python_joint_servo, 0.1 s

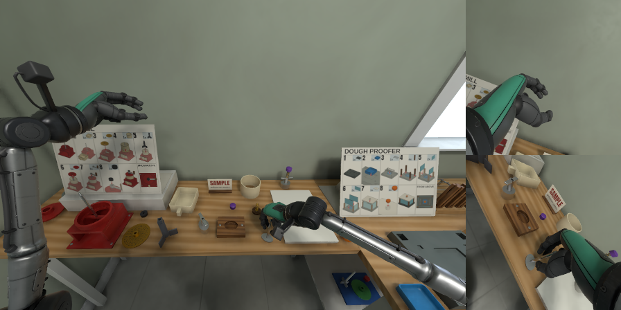R joints 30 53 -50 115 42 -55 21, 444 -139 65, -1 0 -100, 85 53 0, 15, tips 15 32 124, 24 61 126, 6 62 125, -10 40 66, -21 39 60. L joints 30 22 14 123 41 -68 54, 551 254 464, 61 -70 -38, -79 -51 -34, 36, tips 15 -21 124, 24 -72 125, 7 -72 125, -10 -40 66, -21 -39 59. Torso joints 318. Base. Camera 116 -1 595, 84 -1 -54, -1 -100 0
right.servo_j([0.528, 0.922, -0.869, 2.011, 0.725, -0.966, 0.362])
right.gripper.move(0.015)
right.move_thumb(0.015, 0.032, 0.124)
right.move_index(0.024, 0.061, 0.126)
right.move_middle(0.006, 0.062, 0.125)
right.move_ring(-0.010, 0.040, 0.066)
right.move_little(-0.021, 0.039, 0.060)
left.servo_j([0.520, 0.383, 0.239, 2.142, 0.713, -1.188, 0.935])
left.gripper.move(0.036)
left.move_thumb(0.015, -0.021, 0.124)
left.move_index(0.024, -0.072, 0.125)
left.move_middle(0.007, -0.072, 0.125)
left.move_ring(-0.010, -0.040, 0.066)
left.move_little(-0.021, -0.039, 0.059)
torso.move(0.318)
base.move(0.000, 0.000, 0.000)

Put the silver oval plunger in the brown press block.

right.servo_j([0.529, 0.922, -0.869, 2.010, 0.725, -0.966, 0.362])
right.gripper.move(0.006)
right.move_thumb(0.015, 0.035, 0.124)
right.move_index(0.024, 0.055, 0.126)
right.move_middle(0.006, 0.057, 0.125)
right.move_ring(-0.010, 0.040, 0.067)
right.move_little(-0.021, 0.039, 0.059)
left.move_middle(0.007, -0.073, 0.125)
